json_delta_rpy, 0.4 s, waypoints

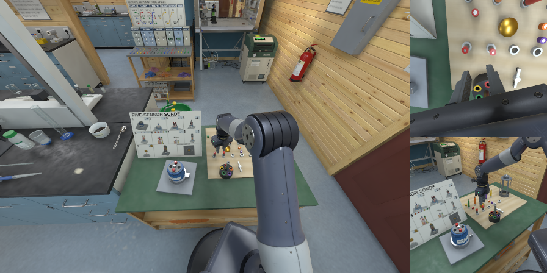R 455 376 120, 0 -1 -100, 83 -56 0, 30. Base. Head 33 49. Camera 7 197 774, 56 36 -75, 54 -84 0

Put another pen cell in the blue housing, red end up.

{"arm": {"position": {"x": 38.1, "y": -11.1, "z": -34.0}, "rotation": {"roll": 0.3, "pitch": -0.2, "yaw": 4.6}}, "base": {"forward": 0.1, "left": -0.3, "turn_left": -0.1}, "head": {"pan": -0.1, "tilt": 0.0}}
